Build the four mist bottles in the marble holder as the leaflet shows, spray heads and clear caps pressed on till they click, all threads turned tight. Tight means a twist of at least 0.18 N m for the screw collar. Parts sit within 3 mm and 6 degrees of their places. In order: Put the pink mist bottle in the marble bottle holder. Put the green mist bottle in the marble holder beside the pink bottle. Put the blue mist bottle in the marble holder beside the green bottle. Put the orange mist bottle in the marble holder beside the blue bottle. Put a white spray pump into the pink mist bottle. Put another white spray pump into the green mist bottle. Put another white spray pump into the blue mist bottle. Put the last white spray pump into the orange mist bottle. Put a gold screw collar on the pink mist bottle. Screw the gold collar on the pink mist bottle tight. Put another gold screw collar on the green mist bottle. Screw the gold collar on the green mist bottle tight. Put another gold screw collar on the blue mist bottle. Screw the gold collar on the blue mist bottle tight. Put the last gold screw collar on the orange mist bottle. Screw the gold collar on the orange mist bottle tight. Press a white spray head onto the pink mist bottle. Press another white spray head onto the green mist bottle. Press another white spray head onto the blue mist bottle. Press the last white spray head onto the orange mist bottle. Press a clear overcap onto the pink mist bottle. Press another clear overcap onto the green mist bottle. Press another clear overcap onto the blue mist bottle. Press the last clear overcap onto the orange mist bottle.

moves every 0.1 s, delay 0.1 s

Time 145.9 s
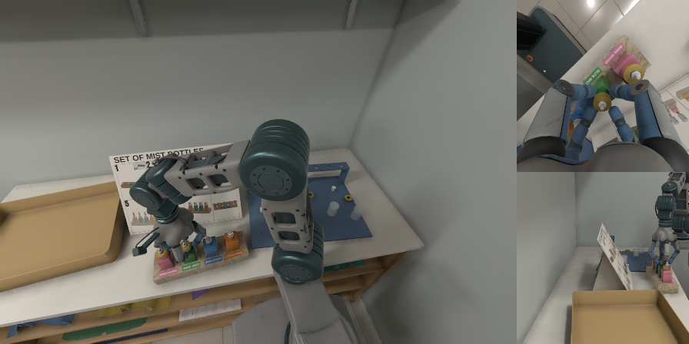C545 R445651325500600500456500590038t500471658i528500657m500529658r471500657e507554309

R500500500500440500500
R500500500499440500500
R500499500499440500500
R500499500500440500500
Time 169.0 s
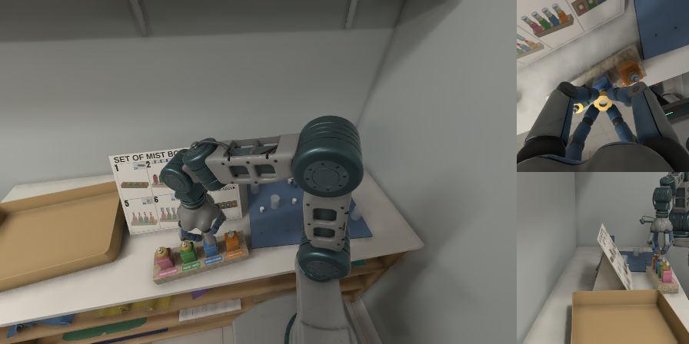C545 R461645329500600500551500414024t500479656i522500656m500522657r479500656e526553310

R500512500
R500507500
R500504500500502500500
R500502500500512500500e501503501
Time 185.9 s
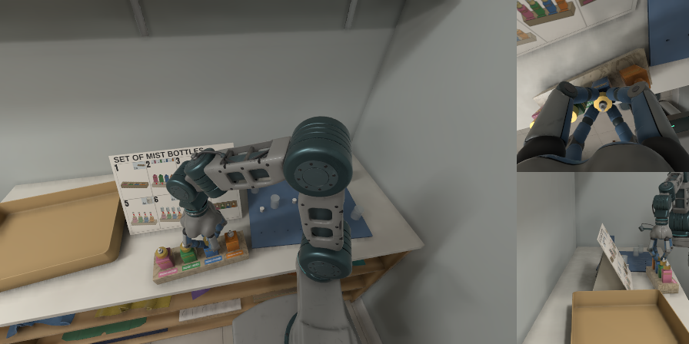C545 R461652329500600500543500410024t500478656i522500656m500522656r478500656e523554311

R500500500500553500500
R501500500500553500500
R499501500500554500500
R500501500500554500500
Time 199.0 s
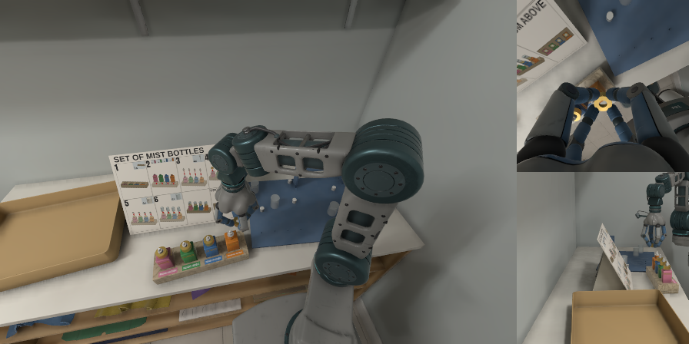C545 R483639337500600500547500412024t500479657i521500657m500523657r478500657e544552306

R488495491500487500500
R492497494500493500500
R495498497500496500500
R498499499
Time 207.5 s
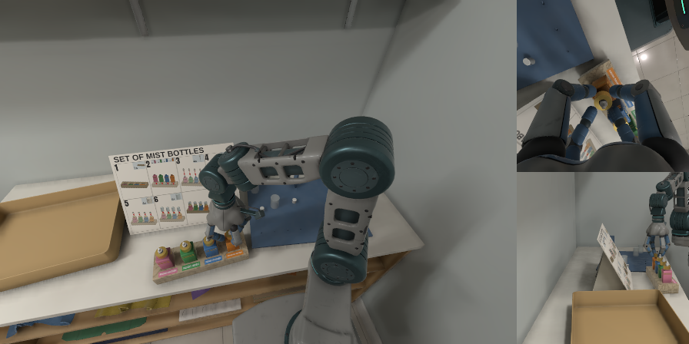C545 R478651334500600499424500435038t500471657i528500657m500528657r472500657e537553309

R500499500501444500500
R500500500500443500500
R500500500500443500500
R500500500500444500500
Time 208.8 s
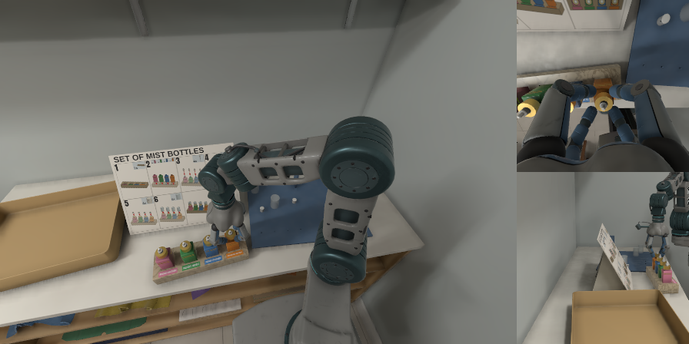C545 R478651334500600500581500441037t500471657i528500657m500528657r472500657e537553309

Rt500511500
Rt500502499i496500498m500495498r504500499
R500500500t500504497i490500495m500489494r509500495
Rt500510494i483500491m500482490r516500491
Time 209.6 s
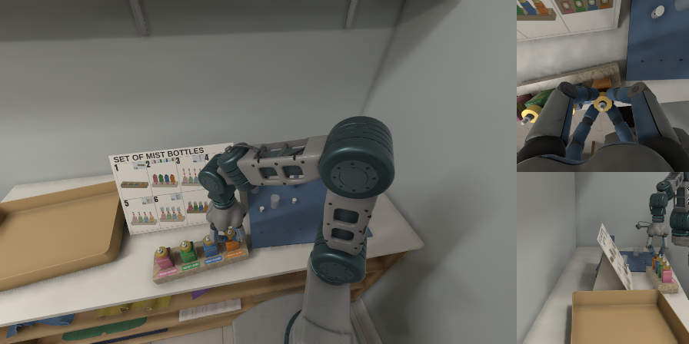C545 R478651334500600500562500421024t500478656i522500656m500522657r478500656e537553309

R500500500500552500500
R500500500500553500500
R500500500501554500500
R500500500501553500500
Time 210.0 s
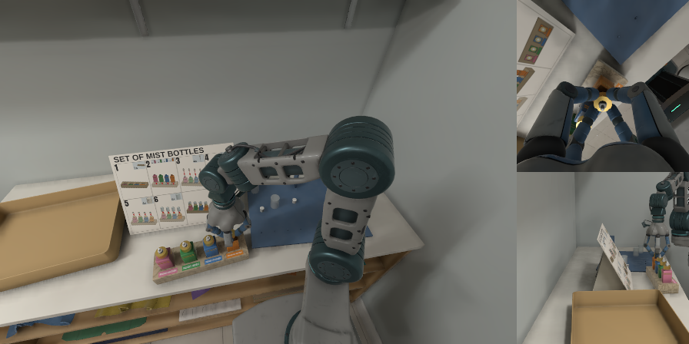C545 R478651334500600500489500401024t500478656i522500656m500522657r478500656e537553309

R500501500500553500500e501503501
R500501500500553500500
R501500500500553500500
R499500500500553500500
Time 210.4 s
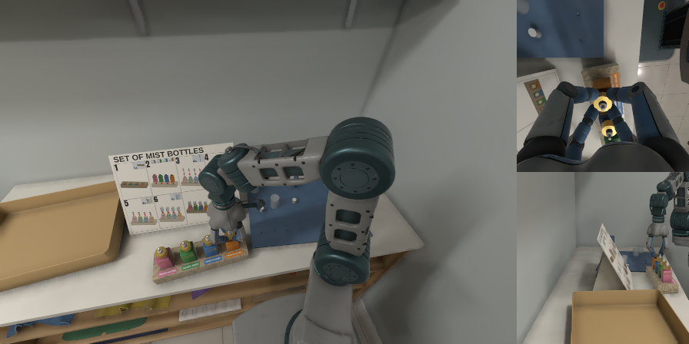C545 R478651334500600500429500430024t500478656i521500656m500522657r478500656e537553309

R500500500500553500500
R500500500500553500500
R500500500500553500500
R500501500500553500500
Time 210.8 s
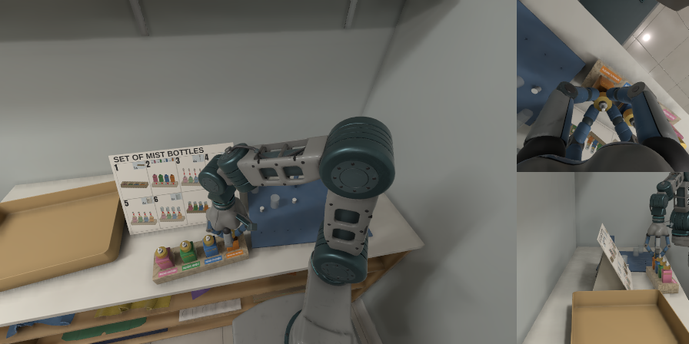C545 R478651334500600500401500510024t500478656i521500656m500522657r478500656e537553309

R500501500500553501500
R500500500500553501500
R500500500500553500500
R500500500500553500500
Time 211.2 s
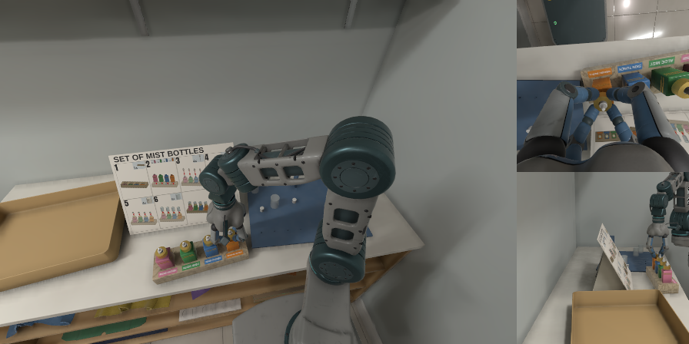C545 R478651334500600500437500578024t500478656i521500656m500522657r478500656e537553309

R500500500500553500500
R500500500500553500500
R500500500500553500500
R500500500500554500500
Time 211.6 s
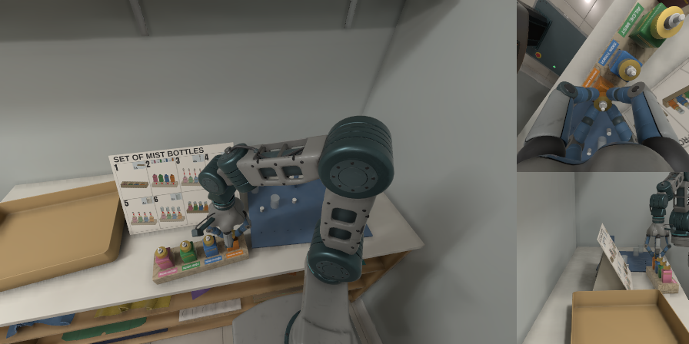C545 R478651334500600500510500600024t500478656i522500656m500522657r478500656e536553309

R500500500500553501500
R500500500500553501500e503503501
R500500500500553500500
R501500500500553500500
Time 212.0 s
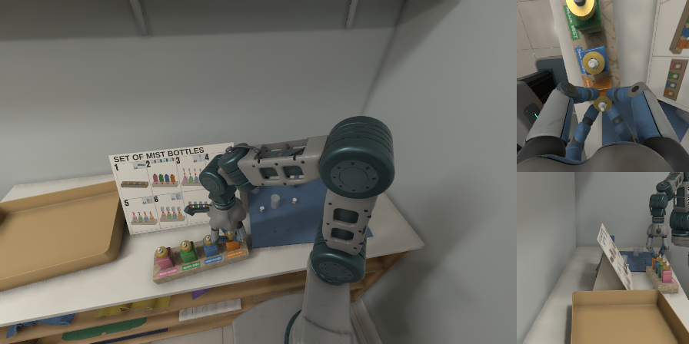C545 R478652334500600500577500563024t500478656i521500656m500522657r478500656e536553309

R499500500501553500500
R499500500501553500500
R500500500500552500500
R500500500500536500500
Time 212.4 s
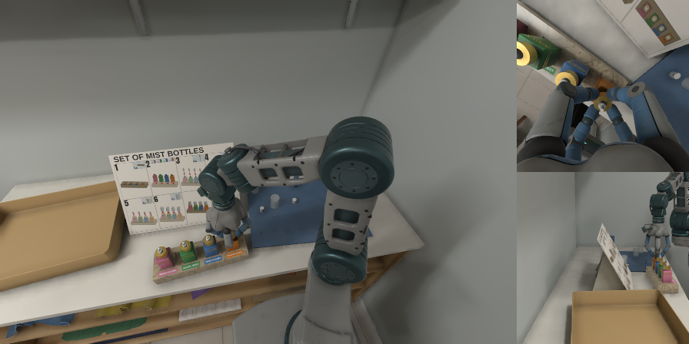C545 R478652334500600500600500491024t500478656i521500656m500522657r478500656e537553309

R500500500500515500500
R500500500
hold
Rt500508497i486499493m500484492r515499493
Rt500503498i494500497m500493497r506500497
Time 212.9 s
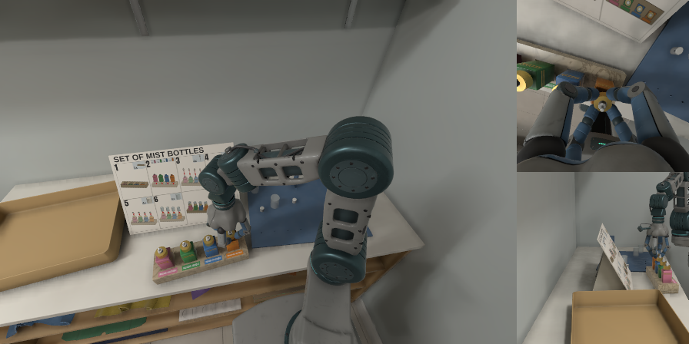C545 R478652334500600500598500478026t500477656i522500657m500522657r478500657e536553309

Rt500499500i501500500m500501500r499500500
Rt500497500i503500500m500503500r497500500
Rt500497500i503500500m500503500r497500500
hold
R500500500500499500500
R500500500500481500500
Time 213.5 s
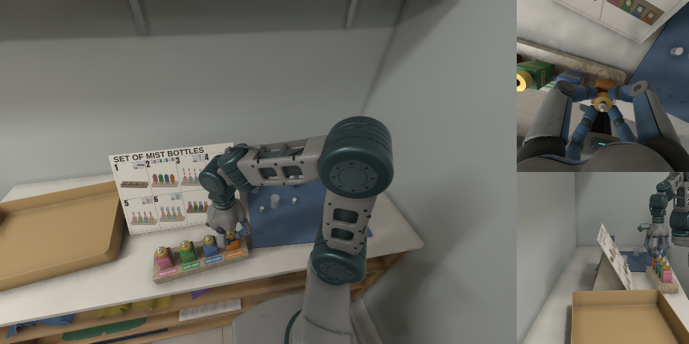C545 R478652334500600500598500478032t500474656i525500657m500525657r475500657e537553309

R500500500500459500500
R500500500500446500500
R500500500500443500500
R500500500500443500500i501500500m500502500
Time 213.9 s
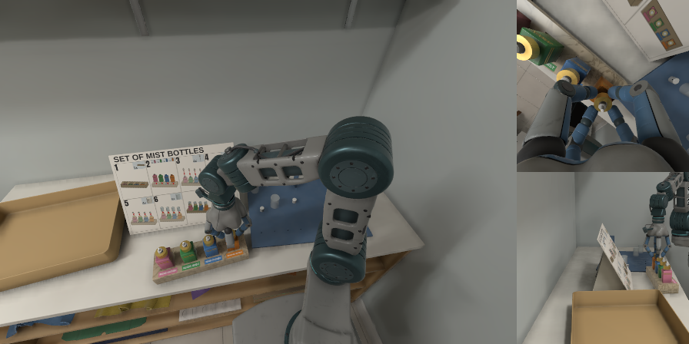C545 R478652334500600500593500537032t500474656i526500657m500526657r474500657e537553309

R500500500500443500500r499500500
R500499500499443500500i501500500
R500499500499443500500t500499501i501500500r499500500
R500500500500444500500t500498501i502500500m500501500r499500500
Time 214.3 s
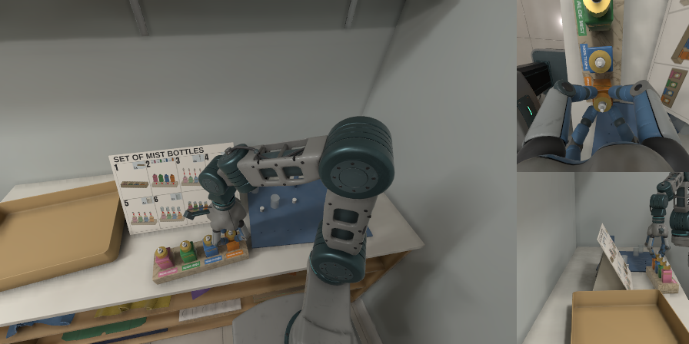C545 R478651334500600500534500594034t500474656i526500657m500527657r473500657e537553309

R500500500500444500500r499500501
R500500500500443500500
R500500500500443500500t500499500
R500500500500443500500r499500500
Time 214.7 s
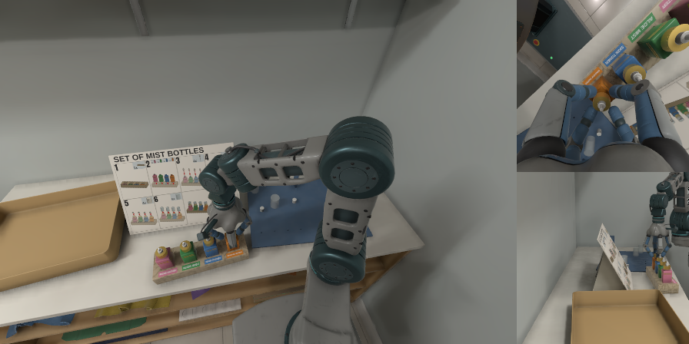C545 R478652334500600500453500588037t500472657i528500657m500528657r472500658e537553309

R500499500500443500500i500500501
R500500500500443500500
R500500500500444500500
R500500500500444500500
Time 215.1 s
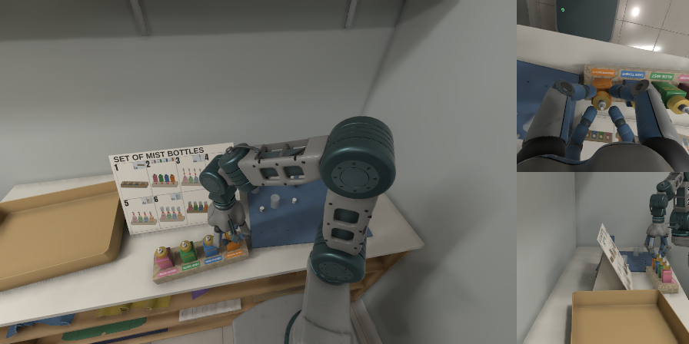C545 R478651334499600500403499524037t500472657i528500658m500528657r472500657e537553309

R500499500500443500500
R500499500500443500500
R500500500500443500500
R500500500500443500500
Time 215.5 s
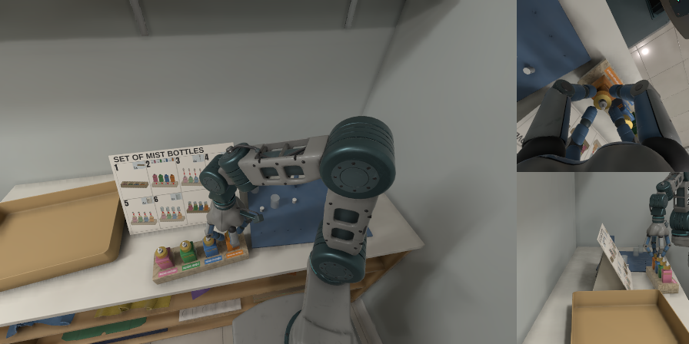C545 R478651334499600500417499444037t500472657i528500658m500528657r471500657e537553309

R500500500501443500500
R500500500501443500500
R500500500500443500500
R500500500500444500500
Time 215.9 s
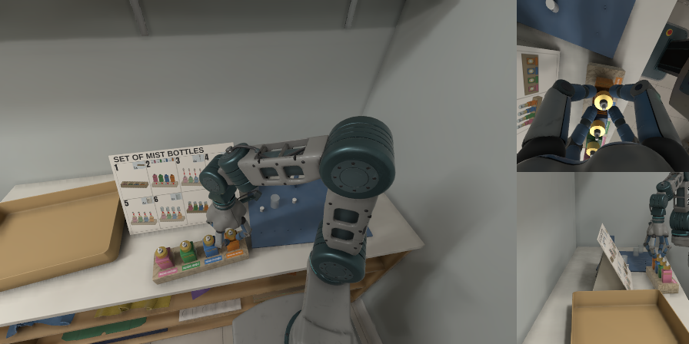C545 R478651334500600500487500401037t500472657i528500658m500528657r471500657e537553309

R500500500500444500500
R500500500500443500500
R500500500500444500500
R501500500500462500500
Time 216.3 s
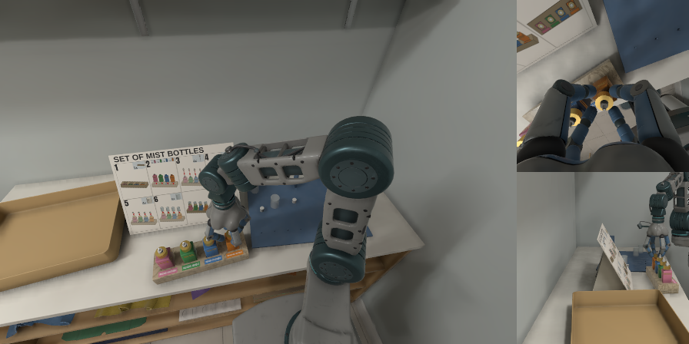C545 R478651334500600500565500424037t500472657i528500658m500528657r471500657e537553309

R501499500500484500500
hold
hold
Rt500503500i496500500m500497500r503500500
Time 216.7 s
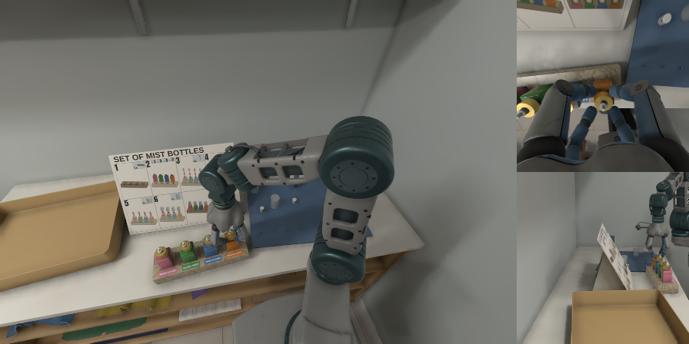C545 R478651334500600500581500442037t500472657i528500658m500528657r471500657e537553309

Rt500507500i493500499m500494500r507500500
Rt500504499i492500497m500493498r507500498
Rt500504500i495500500m500495500r505500500
Rt500501500i499500500m500499500r502500500
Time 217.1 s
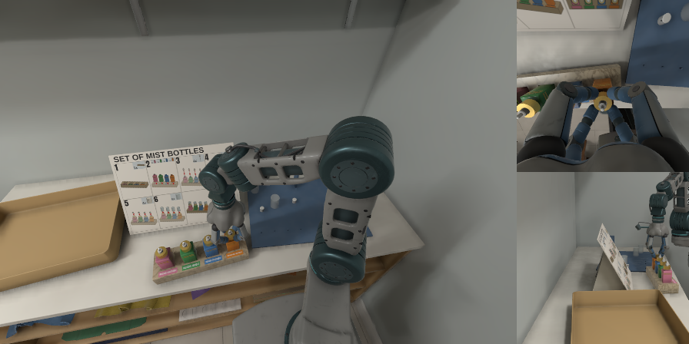C545 R478651334500600500581500441028t500477657i523500657m500524657r476500657e537553309

Rt500506498i492500497m500492497r509500497
Rt500510495i484500492m500484492r517500492
Rt500512494i481500490m500481490r519500490
R500500500500502500500
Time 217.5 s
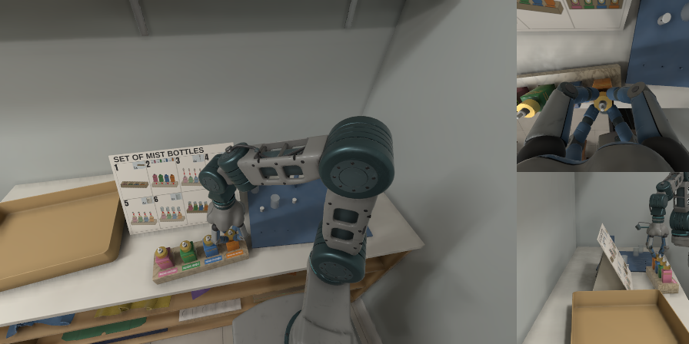C545 R478651334500600500581500441025t500479656i522500657m500522657r478500657e537553309

R500500500500518500500
R500501500500538500500t500510495
R500501500501550500500
R500500500501554500500
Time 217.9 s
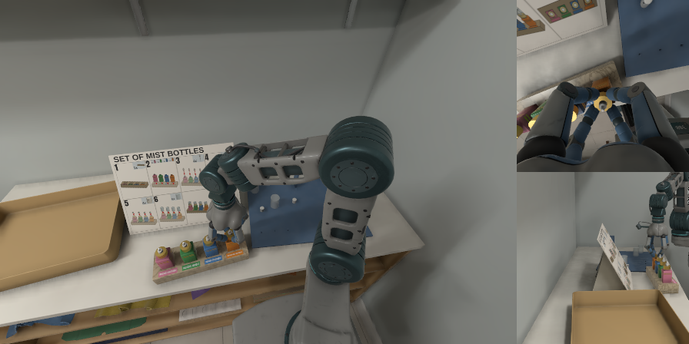C545 R478651334500600500546500411024t500479656i522500657m500522657r478500657e537553309

R499500500500554500500
R500500500500554500500
R500501500500554500500
R500501500500554500500e503503502
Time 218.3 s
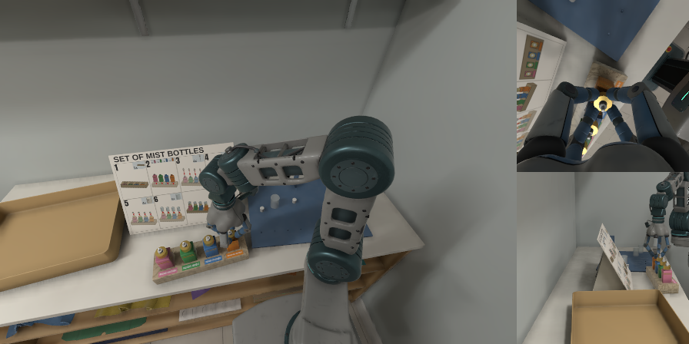C545 R478651334500600500478500402024t500479656i522500657m500522657r478500657e537553309

R499500500500553500500
R501501500500553500500
R499501500500553500500
R500501500500554500500
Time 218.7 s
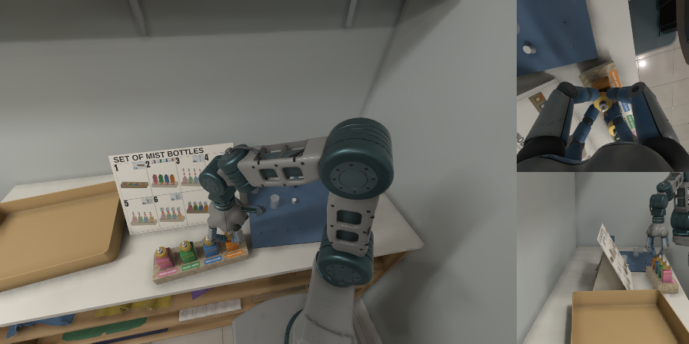C545 R478652334500600500411500455024t500479656i522500657m500522656r478500657e537553309

R500501500500554501500
R499501500500553500500
R500500500500493500500
R500500500500472500500m500484492
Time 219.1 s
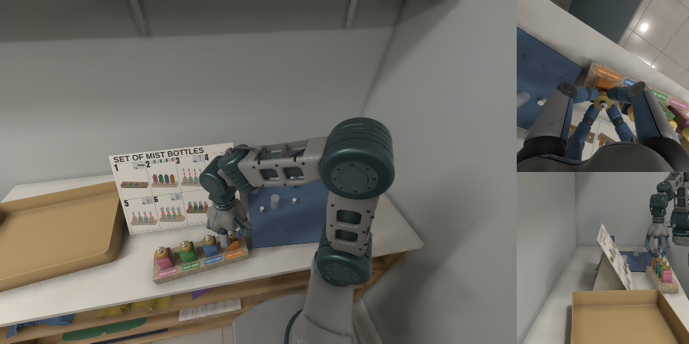C545 R478652334500600500400500498025t500478656i522500657m500521656r479500657e537553309

hold
hold
hold
R500500500500502500500
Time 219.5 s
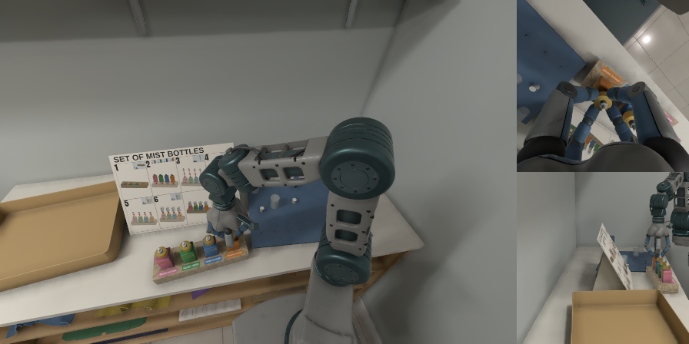C545 R478652334500600500401500487024t500478656i522500657m500521656r479500656e537553309

R500500500500504500500
R500500500500504500500
R500500500500504500500
R500500500500504500500
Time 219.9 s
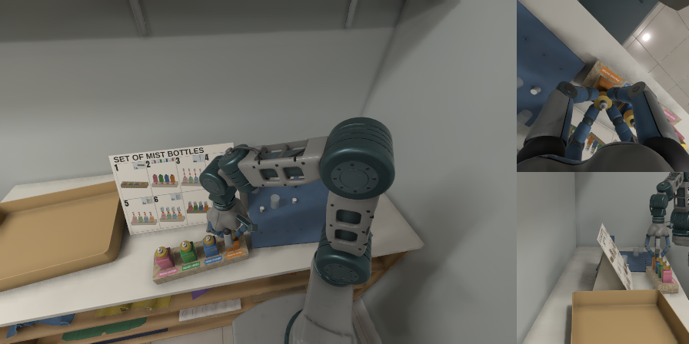C545 R478652334500600500400500493025t500478656i522500657m500521656r479500656e537553309

R500500500500505500500
hold
Ri481499490m501484492r517499491
Ri480499490m501484492r517499491
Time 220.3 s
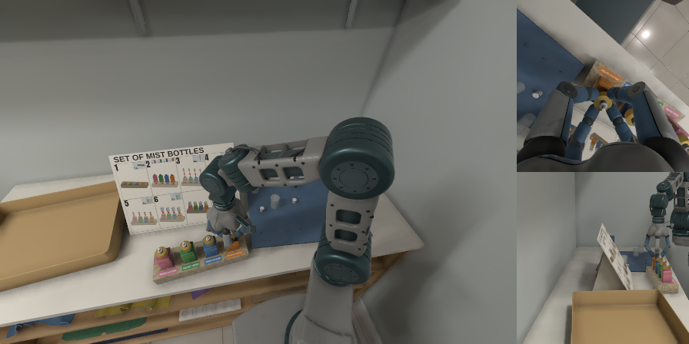C545 R478652334500600500400500497025t500478656i522500657m500521656r479500656e537553309

Ri480499490m501484492r517499491
Ri481499490m501484492r517499491
R500500500500502500500i481499490m501484492r517499491
R500500500500504500500i480499490m502484492r517499491
R500500500500505500500i480499490m502484492r517499491
R500500500500505500500i480499490m502484492r517498491
R500500500500505500500i481498490m502484492r517498491
